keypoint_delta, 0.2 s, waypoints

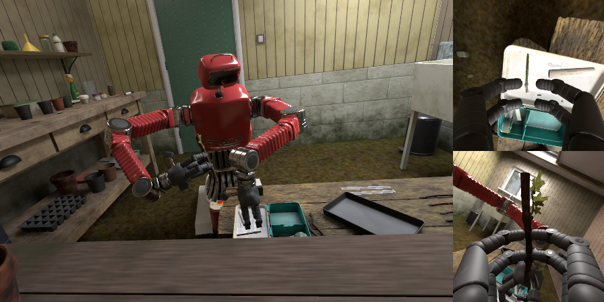R -87 304 710, 94 -29 18, 0 -52 -85, 6, tips 18 -11 130, 18 10 130, -18 11 130, -18 -10 130. L 27 525 642, 2 100 -4, -9 4 100, 19, tips 18 18 130, 18 -17 130, -18 -17 131, -18 18 131. Camera 594, -4 37 93, 99 11 0

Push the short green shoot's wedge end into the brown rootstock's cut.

R500501500498492497501506504t500505497i500493496m500492495r500508495 L500500501500500495499501504t500500500i500500500m500500500r500500500
